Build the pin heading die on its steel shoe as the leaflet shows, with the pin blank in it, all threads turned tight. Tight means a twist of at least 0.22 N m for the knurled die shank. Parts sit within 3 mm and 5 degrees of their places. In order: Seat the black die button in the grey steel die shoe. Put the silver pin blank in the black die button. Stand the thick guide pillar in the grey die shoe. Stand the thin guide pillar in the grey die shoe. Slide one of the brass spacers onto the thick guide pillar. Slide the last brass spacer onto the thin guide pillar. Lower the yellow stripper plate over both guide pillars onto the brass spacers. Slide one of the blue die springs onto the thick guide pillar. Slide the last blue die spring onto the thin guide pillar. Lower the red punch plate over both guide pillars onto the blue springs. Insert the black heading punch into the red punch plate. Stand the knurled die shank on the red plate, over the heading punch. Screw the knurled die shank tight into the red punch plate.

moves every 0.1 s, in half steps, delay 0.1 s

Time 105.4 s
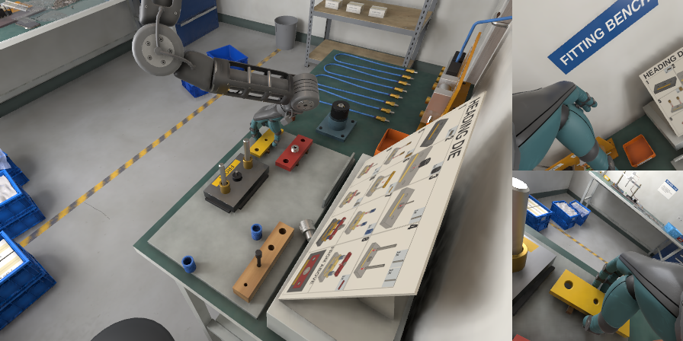C547 R503658422500600500418500557045t515517624i524577626m506577625r490540566e447574399 L580541417500600499417501556096t515512623i521394624m504394625r487393622e611501507

Ri500494500m500495500
Rt500504499i499497499m500498499
Rt501516497i499492498m500494498r500500497
Rt502526494i499488497m500490497
Rt502528493i499486497m500488497r500500497
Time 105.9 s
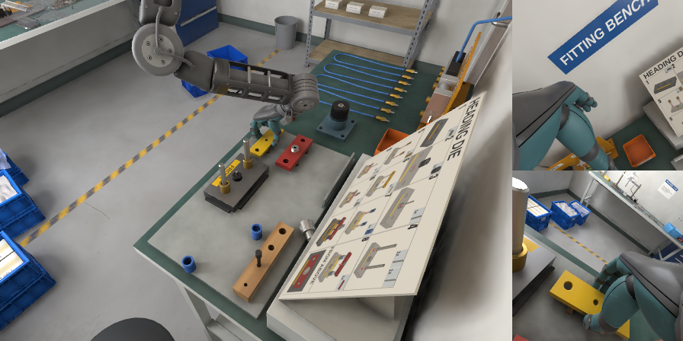C547 R503658421500600500418500557039t515519624i524573625m506574625r490540565e447574399 L580541417500600499417501556096t515512623i521394624m504394625r487393622e611501507

Rt502529492i498484496m500486496r500500497
hold
Rr500500497
Rr500501497
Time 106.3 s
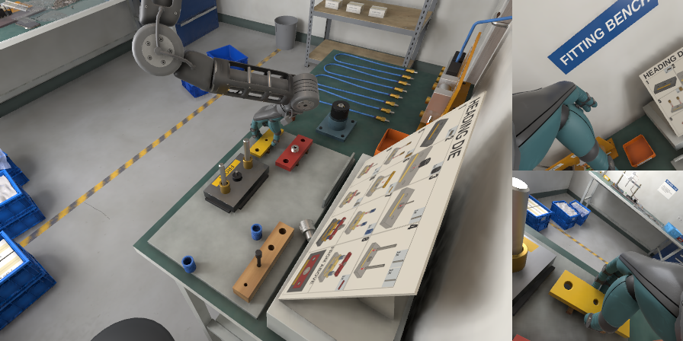C547 R503658421500600500418500557038t515520624i524573625m507573625r490540561e447574399 L580541417500600499417501556096t515512623i521394624m504394625r487393622e611501507

hold
R500488500t503529492r500501497
R500466500
R497438495
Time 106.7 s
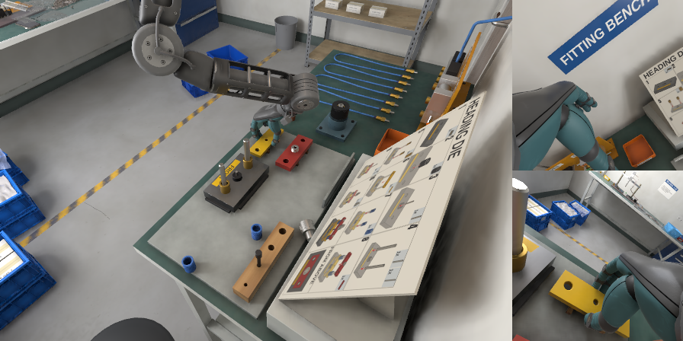C547 R503656422500600500418500557038t515520624i524573625m507573625r490542557e446574398 L580541417500600499417501556096t515512623i521394624m504394625r487393622e611501507

R493408485r500501499e476466458
R487392478e480450435
R485390470e484434419
R475402460e481424422
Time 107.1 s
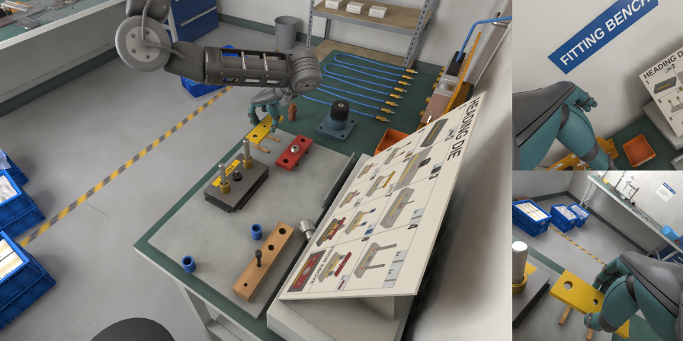C547 R501637418500600500417500556038t515520624i524573625m507573625r490543556e441564386 L580541417500600499417501556096t515512623i521394624m504394625r487393622e611501507

R462418441e465420436
R450444423e454418451
R444472412e454414459
R441492408
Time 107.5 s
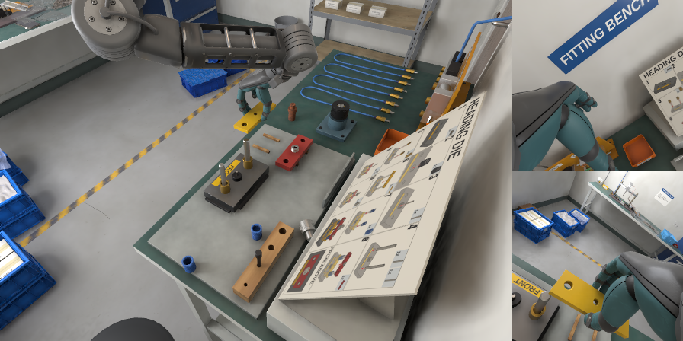C547 R492622405500600500417500556038t515520624i524573625m507573625r490543556e433546374 L580541417500600499417501556096t515512623i521394624m504394625r487393622e611501507

R441502408
R450512421
R465522444
R479522470
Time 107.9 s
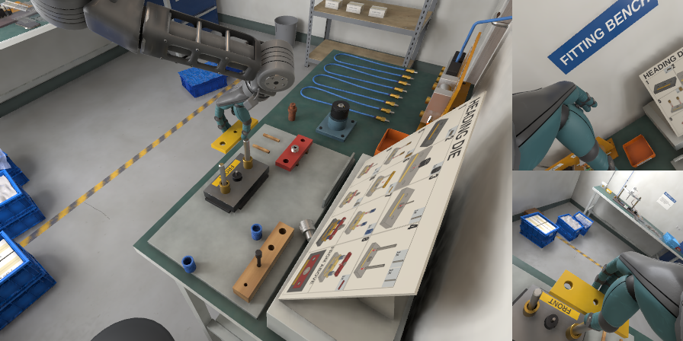C547 R481624387500600500417500556038t515520624i524573625m507573625r490543556e428533370 L580541417500600499417501556096t515512623i521394624m504394625r487393622e611501507

R491510488
hold
hold
hold
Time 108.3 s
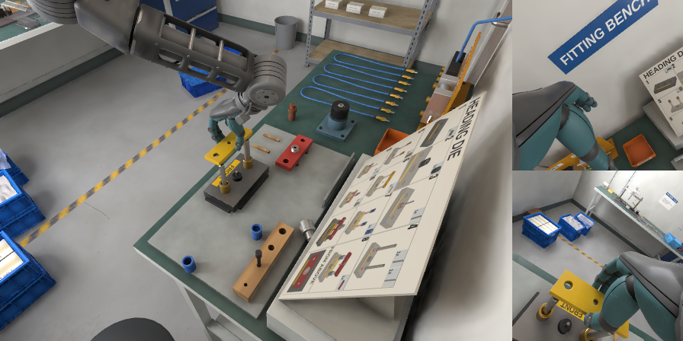C547 R479626385500600500417500556038t515520624i524573625m507573625r490543556e427533370 L580541417500600499417501556096t515512623i521394624m504394625r487393622e611501507

R502498500
R505500495
R507502492
R506502490502502500500
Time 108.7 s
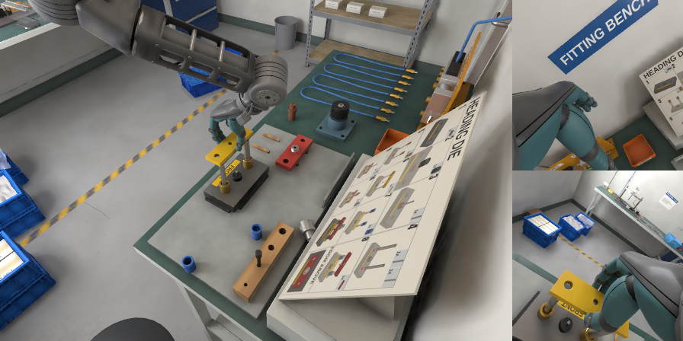C547 R480627384500600500417500556038t515520624i524573625m507573625r490543556e428534370 L580541417500600499417501556096t515512623i521394624m504394625r487393622e611501507

R507502492
R507500492502502498500
R505502493
R502502491
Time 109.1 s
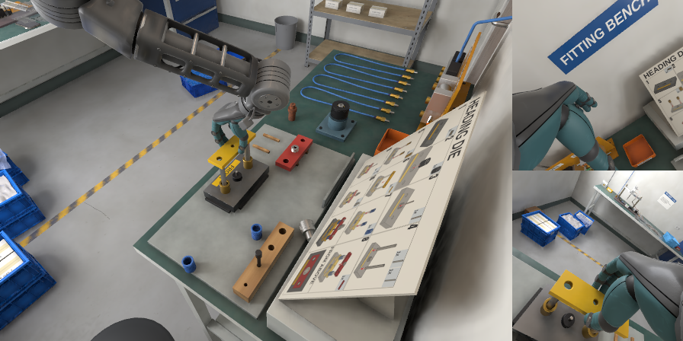C547 R482628383501600502418500557038t515520624i524573625m507573625r490543556e428535370 L580541417500600499417501556096t515512623i521394624m504394625r487393622e611501507

R503504495
R503506497
R502508500
R500508500
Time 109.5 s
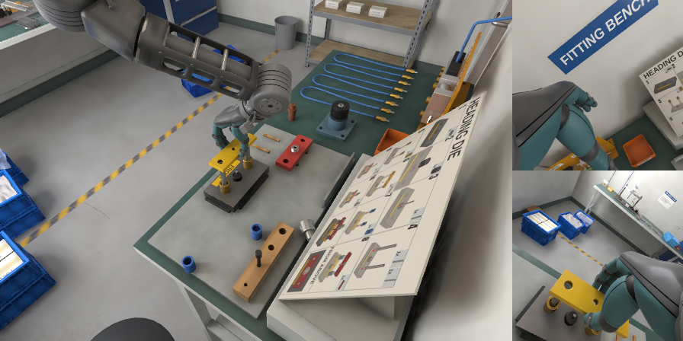C547 R482629382501600502418500557038t515520624i524573625m507573625r490543556e429537371 L580541417500600499417501556096t515512623i521394624m504394625r487393622e611501507

R500506500
hold
hold
Rt504529492i499485497m498486496r500501500
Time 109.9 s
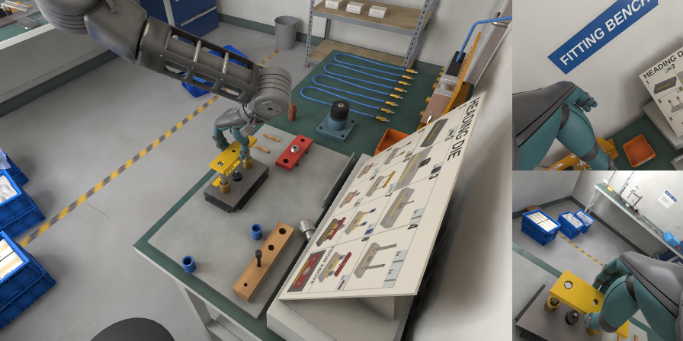C547 R482631382501600502418500557038t515520624i524573625m507573625r490543556e429537371 L580541417500600499417501556096t515512623i521394624m504394625r487393622e611501507

hold
R500508498
R500526498
R500544500
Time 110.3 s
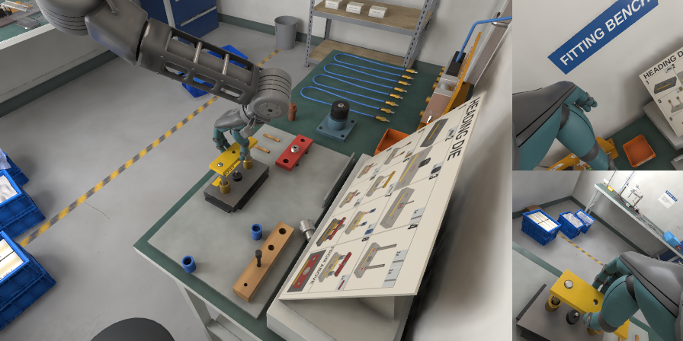C547 R482633382501600501418500557038t516520624i524573626m505573625r490544556e430539372 L580541417500600499417501556096t515512623i521394624m504394625r487393622e611501507

R500556500
R500556498
R500542498
R500524500
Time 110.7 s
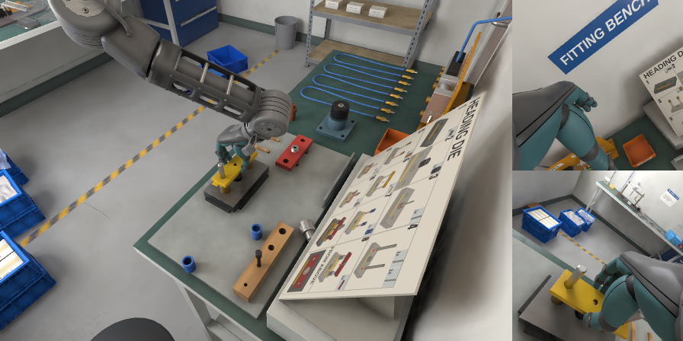C547 R482645382501600502418500557038t516520624i524573626m505573625r490544556e432547375 L580541417500600499417501556096t515512623i521394624m504394625r487393622e611501507

Rt502529491m500487495
R500500500
hold
hold
R500500500t501515497i499492499m500493498
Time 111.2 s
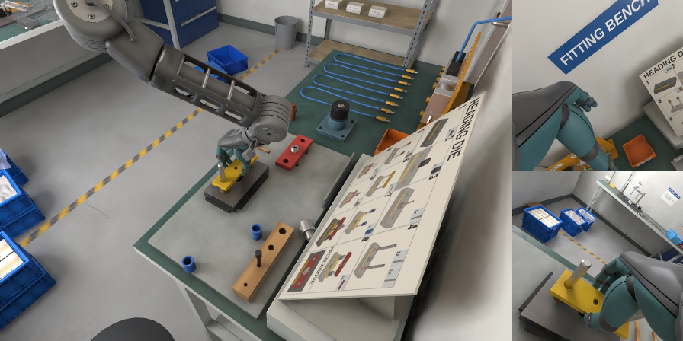C547 R482646381501600501418500557038t516520624i524573626m505573625r490544556e433548375 L580541417500600499417501556096t515512623i521394624m504394625r487393622e611501507

Rt500500501i500499500m500499500
Rt500498500i500502500m500502500
Rt500496500i500504500m500504500
R500502500t500492500i500510500m500510500r500499502
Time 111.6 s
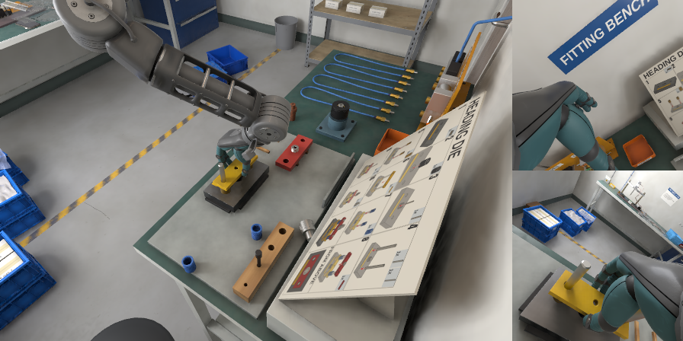C547 R482646381501600501418500558044t516517625i524575626m505575625r490544556e433548375 L580541417500600499417501556096t515512623i521394624m504394625r487393622e611501507

Rt500493500r500499505
Rt500496500i500505500m501504500r500499505
Rr500499505
Rt500501500i500499500r500499504
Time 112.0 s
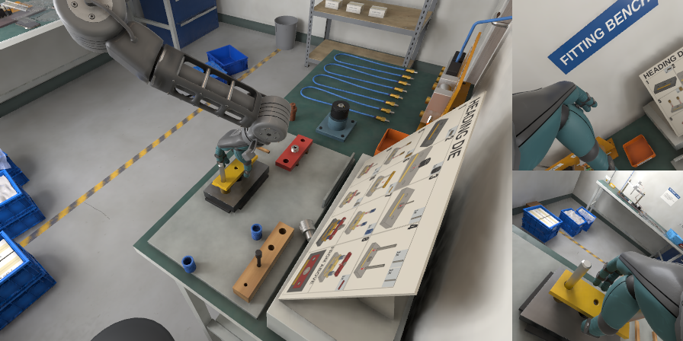C547 R482646381501600501418500558058t515510625i524583626m506583625r490542562e433548375 L580541417500600499417501556096t515512623i521394624m504394625r487393622e611501507

Rr500498504
hold
hold
R500486500r500500501
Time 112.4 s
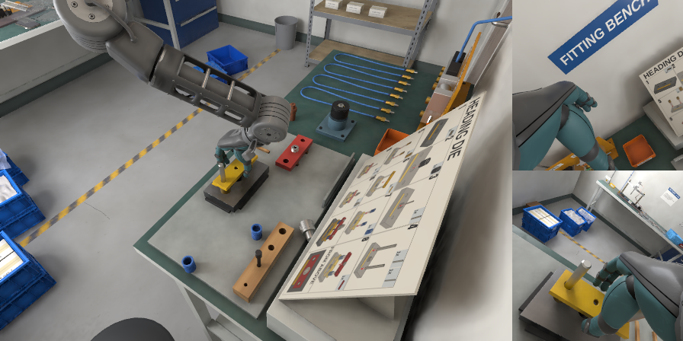C547 R482646382501600502418500558056t515511625i524582626m506583625r490540565e433548375 L580541417500600499417501556096t515512623i521394624m504394625r487393622e611501507

R500464500
R500438498
R500412498
R505412485500514500500
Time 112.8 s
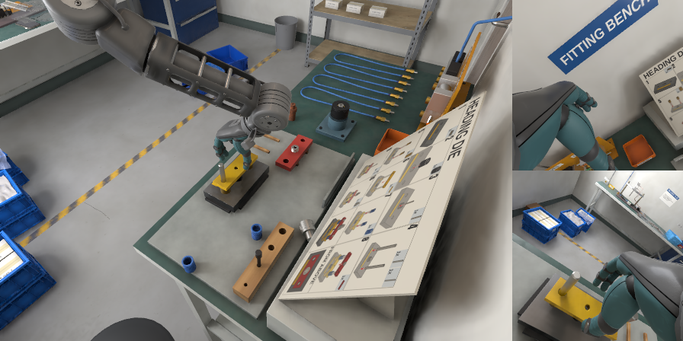C547 R482634382501600501418500557056t515511625i524582626m506583625r490540566e430539372 L580541417500600499417501556096t515512623i521394624m504394625r487393622e611501507

R514434460500536500500
R523462438500554502500
R528484424500564502500
R530504420500570500500
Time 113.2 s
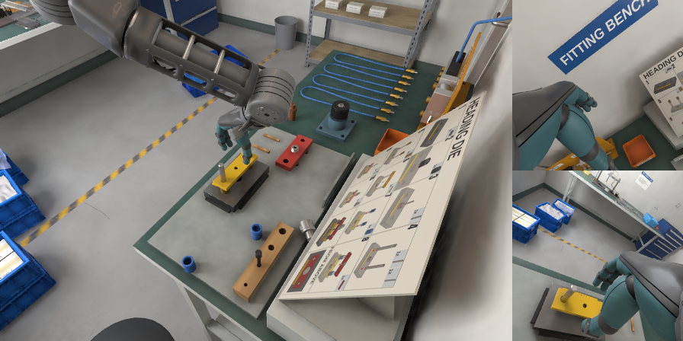C547 R486624370500600501443500582056t515511625i524582626m506583625r490540566e429533369 L580541417500600499417501556096t515512623i521394624m504394625r487393622e611501507

R530518420500570500500
R530534420500570500500
R530552420498570500500
R526568425498566500500
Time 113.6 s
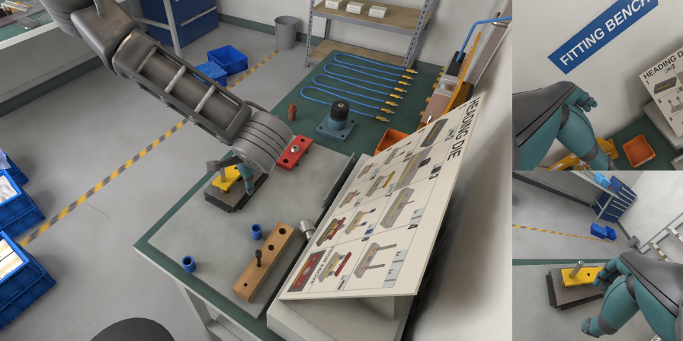C547 R493631352501600501492499600056t515511625i524582626m506583625r490540566e434541370 L580541417500600499417501556096t515512623i521394624m504394625r487393622e611501507

R524578433498560500500
R521572446498548500500
R516558460498536500500
R509536474498522500500
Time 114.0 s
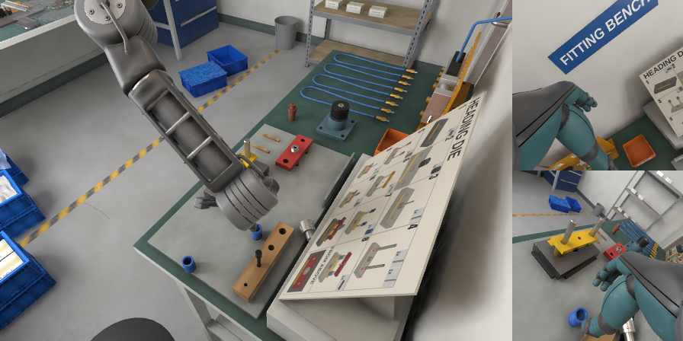C547 R497645340501600501529499596056t515511625i524582626m506583625r490540566e445552373 L580541417500600499417501556096t515512623i521394624m504394625r487393622e611501507

R502516489
hold
hold
R500500500
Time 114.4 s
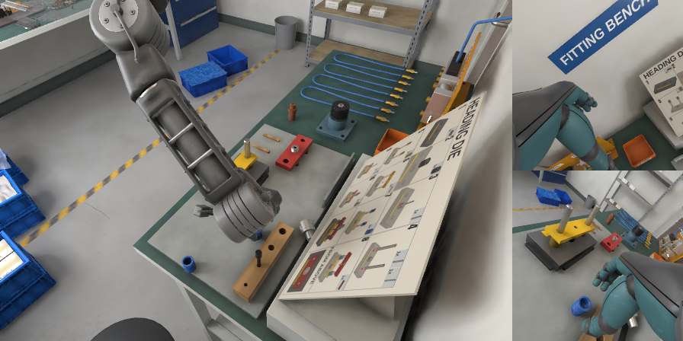C547 R498647339501600500533499594056t515511625i524582626m506583625r490540566e447553373 L580541417500600499417501556096t515512623i521394624m504394625r487393622e611501507

R496508501t500510500i500490500m500495500
R489520505498498502500
R487530507t500504500i500494500m500495500
R493534504t500503500i500497500m500495500
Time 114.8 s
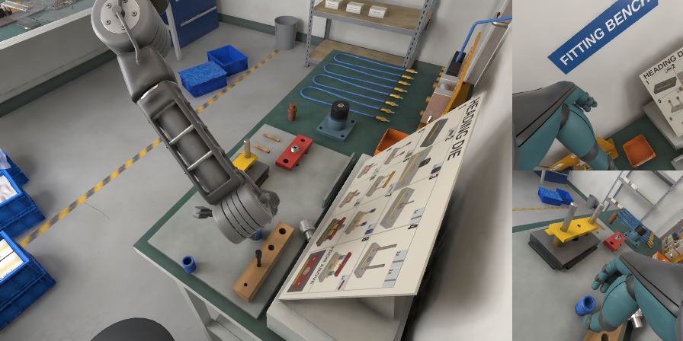C547 R496651340499600500532500595041t516519625i524573626m506578626r490540566e448554374 L580541417500600499417501556096t515512623i521394624m504394625r487393622e611501507

R498526500t499499500m500498500
R500512500t500507499i499495499m500497499r500500499
Rt500502500i500500499m500497500r501500500
Rr500500501
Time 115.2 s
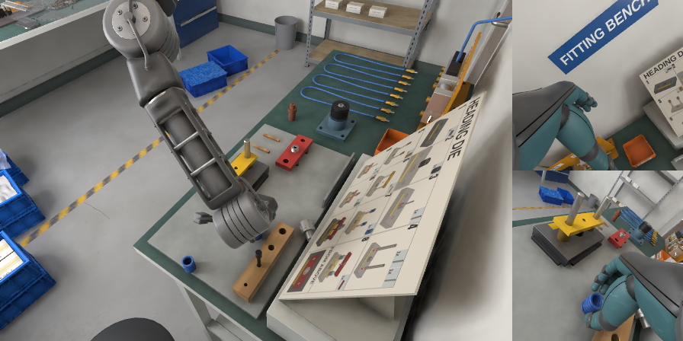C547 R496654340500600500532500595034t515523624i524570625m506574625r490540566e451556375 L580541417500600499417501556096t515512623i521394624m504394625r487393622e611501507

Rr500500501
Rt500505500i500496500m500495500
Rm500495500
Rt500506500m500495500
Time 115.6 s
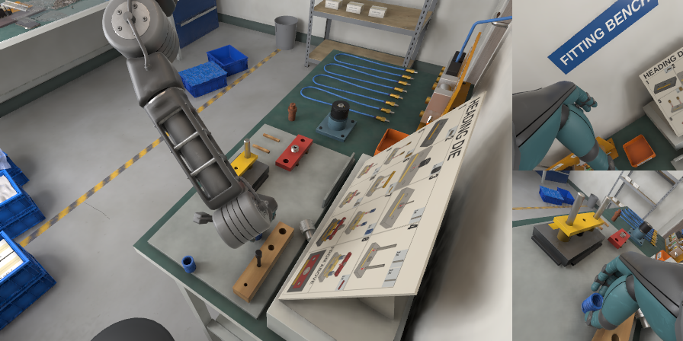C547 R496654340500600500532500595028t515525625i524569625m506569625r490540567e451556375 L580541417500600499417501556096t515512623i521394624m504394625r487393622e611501507

Rt500505500i500496500m500495500
Rt500505500i500496500m500495500
Rt500505500i500496500m500494500
Rt500500499i500496500m500500499
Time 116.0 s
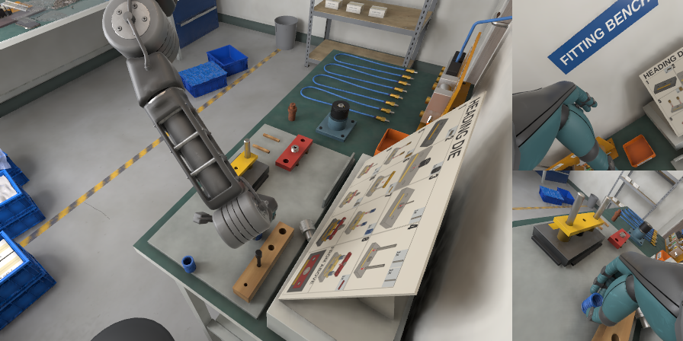C547 R496654340500600500532500595020t515529625i524564625m506565626r490540567e451556375 L580541417500600499417501556096t515512623i521394624m504394625r487393622e611501507

Ri500495500
Rt500507498i499499499m500495498r500500499
Rt501515497i499498499m500492498r500500497
Rt501517496i499497498
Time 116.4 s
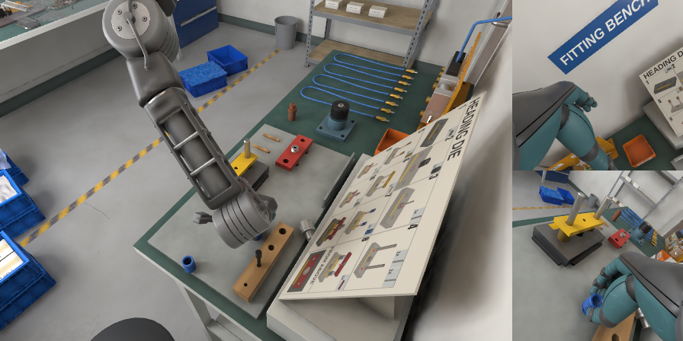C547 R496654340499600500532500595019t515530624i524563625m507564625r490540565e451556375 L580541417500600499417501556096t515512623i521394624m504394625r487393622e611501507

Rt501515497i499495499m499492498r500500497
Rt501513496r500500497
R500500500m499491497r500500497
Rt500513496i499494498r500500497
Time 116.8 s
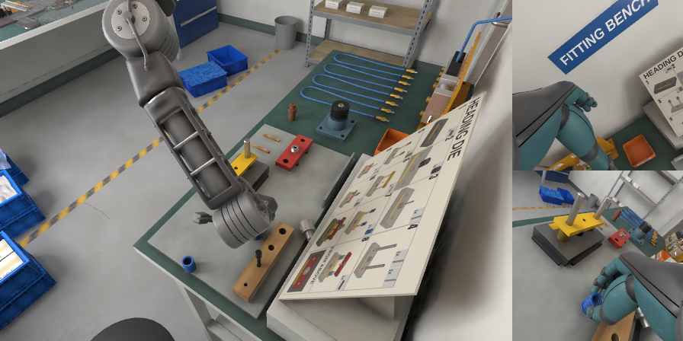C547 R496654340500600500532500595018t516531624i523564625m506564626r490540561e450556375 L580541417500600499417501556096t515512623i521394624m504394625r487393622e611501507

hold
Rr500501497
R500490500
R500470502500502500500
